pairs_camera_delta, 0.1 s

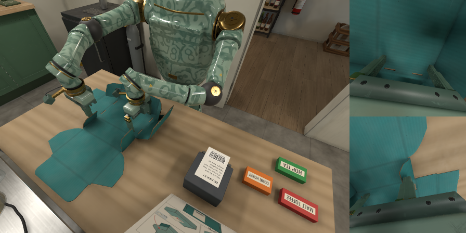R -353 -14 649, -6 64 77, -86 -43 29, 0. L -150 18 699, -3 66 75, 51 -63 58, 110. Base. Camera 550, 2 -67 -74

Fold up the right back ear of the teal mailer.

R: position x=-3 y=-5 z=-2 rotation rx=+0.1 ry=+0.0 rz=+0.0 grip=+1 | L: position x=+0 y=+9 z=+9 rotation rx=+0.1 ry=+0.1 rz=+0.2
